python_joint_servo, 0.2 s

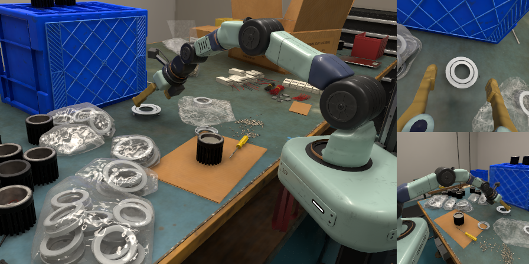R joints 63 62 56 3 17 -4, 319 -491 827, 33 -61 -72, -87 -48 1, 100. Torso joints 624. Camera 487 462 1169, -28 -86 -42, -96 28 7
arm.servo_j([1.092, 1.091, 0.984, 0.052, 0.295, -0.074])
arm.gripper.move(0.100)
torso.move(0.624)

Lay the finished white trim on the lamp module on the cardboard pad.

arm.servo_j([1.089, 1.126, 0.947, 0.011, 0.264, -0.007])
